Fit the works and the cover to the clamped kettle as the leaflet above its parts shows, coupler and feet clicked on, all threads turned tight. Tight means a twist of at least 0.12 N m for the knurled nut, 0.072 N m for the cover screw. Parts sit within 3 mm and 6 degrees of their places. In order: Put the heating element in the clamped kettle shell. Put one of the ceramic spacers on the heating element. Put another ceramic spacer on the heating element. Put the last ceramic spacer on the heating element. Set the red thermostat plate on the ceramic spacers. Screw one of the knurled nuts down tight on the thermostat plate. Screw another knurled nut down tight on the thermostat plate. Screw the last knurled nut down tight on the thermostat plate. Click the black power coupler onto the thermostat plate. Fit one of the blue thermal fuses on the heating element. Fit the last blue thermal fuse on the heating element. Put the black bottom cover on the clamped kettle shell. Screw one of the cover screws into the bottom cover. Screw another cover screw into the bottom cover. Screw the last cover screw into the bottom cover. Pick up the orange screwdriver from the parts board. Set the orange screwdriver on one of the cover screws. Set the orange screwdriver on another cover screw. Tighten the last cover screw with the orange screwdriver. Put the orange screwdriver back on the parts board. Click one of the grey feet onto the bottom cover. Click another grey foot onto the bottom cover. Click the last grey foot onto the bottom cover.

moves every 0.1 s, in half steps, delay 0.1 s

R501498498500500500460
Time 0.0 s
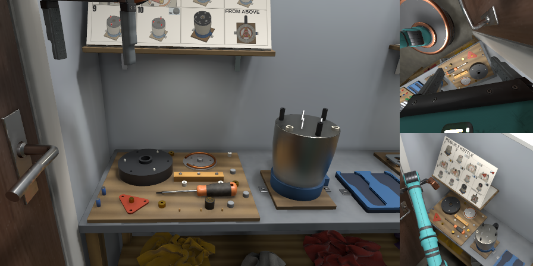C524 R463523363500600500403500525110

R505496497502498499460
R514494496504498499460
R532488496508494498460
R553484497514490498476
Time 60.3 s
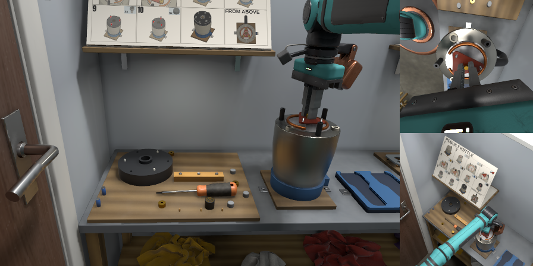C524 R571562412501600500463500593020

hold
hold
hold
hold
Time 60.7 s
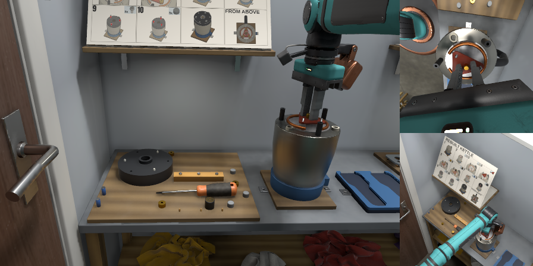C524 R571562412501600500463500593019

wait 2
R499488497
R499478497
R494464493500498500500
R486458488500494500500
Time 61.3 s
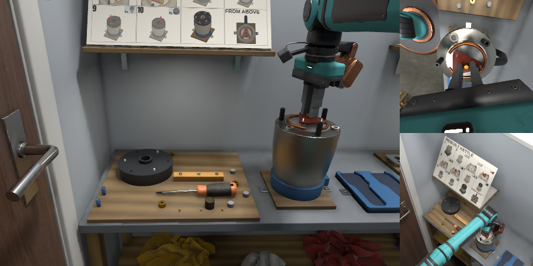C524 R571560412501600500463500593018

R470462477500488500500
R457476467501480503515
R441498455501472503500
R431518448498464504500
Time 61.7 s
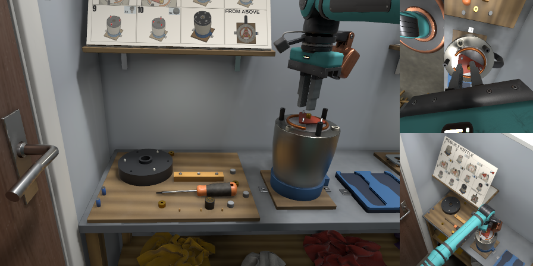C524 R566555409501600500456500590018

R421538448498458504500
R419554452497454505500
R419568462497454505500
R424578471496452505500
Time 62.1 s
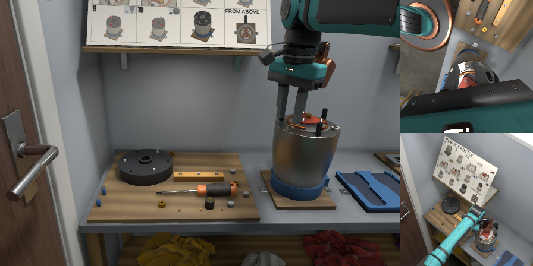C524 R553561401499600499436500577033

R428582484497452503500
R431578492499452501500
R436568502500454500500
R439560508502454499500
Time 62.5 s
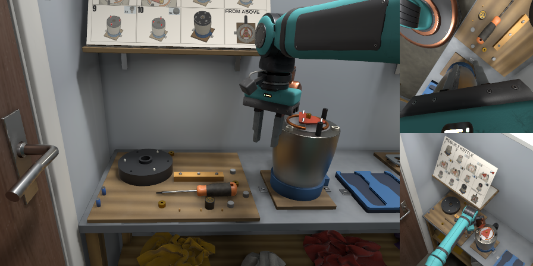C524 R541575398499600497417500556033

R449564513502456499500
R459570518501456502500
R471582522497456503500
R480588527493456505500
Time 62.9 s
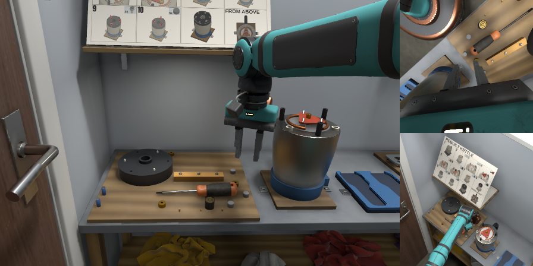C524 R533586401500600497406501533033

R488584535489456504500
R493572539484460504500
R495556541484466503500
R496544537484474502500
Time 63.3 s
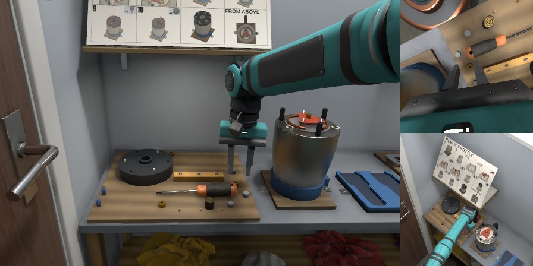C524 R531600407499599490400500509033

R498532526488482501500
R498522516492488500500
R500512506
hold
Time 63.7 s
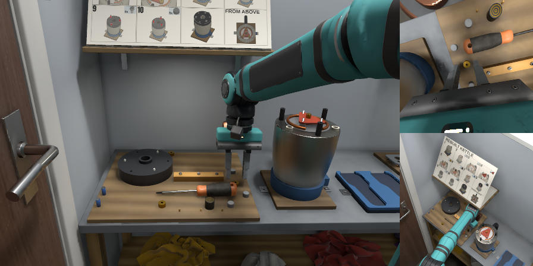C524 R530606411500599483400500498033

hold
hold
R500504498
R500510498
R500518498
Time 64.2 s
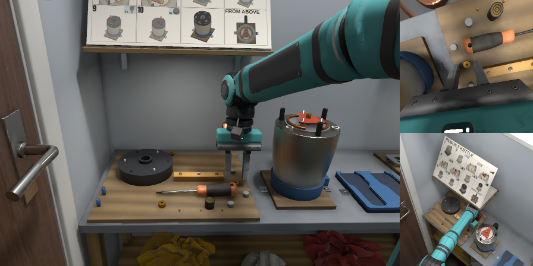C524 R530606411500599483400500498033

R500520498
R500520498
R500514498
R500508498
